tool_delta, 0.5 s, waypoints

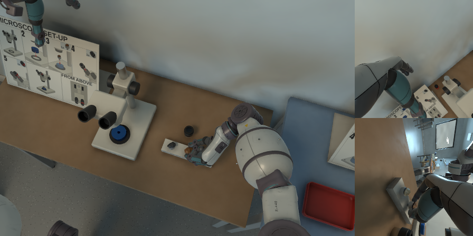R 54 1057 317, -70 67 24, -33 0 -95, 9, tips 22 36 153, 23 78 155, 9 54 84. L -309 611 532, 0 100 0, -48 0 -88, 119, tips 21 14 152, 30 -130 154, 6 -130 154. Base. Camera 1107, 1 92 39, 100 -1 0

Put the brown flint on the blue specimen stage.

R472500475500500500491t501509498i501491497m500502495 L500500500 B500500500
